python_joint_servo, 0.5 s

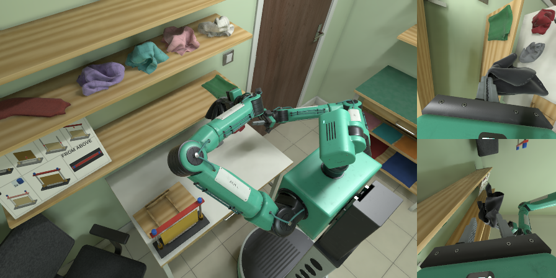R joints 55 60 -75 112 24 32 -134, 551 -117 354, 26 93 26, -96 26 1, 46. L joints 135 30 -104 119 67 -76 1, 581 61 577, 87 -4 -50, -50 5 -87, 3. Torso joints 680. Base. Camera -85 673 1405, 50 -39 -77, -63 -78 -1
right.servo_j([0.966, 1.040, -1.314, 1.959, 0.422, 0.564, -2.338])
right.gripper.move(0.046)
left.servo_j([2.355, 0.521, -1.819, 2.084, 1.172, -1.322, 0.019])
left.gripper.move(0.003)
torso.move(0.680)
base.move(0.000, 0.000, 0.000)

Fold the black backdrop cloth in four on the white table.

right.servo_j([0.940, 1.015, -1.278, 1.949, 0.445, 0.584, -2.365])
left.servo_j([2.355, 0.521, -1.819, 2.085, 1.170, -1.322, 0.020])
left.gripper.move(0.000)
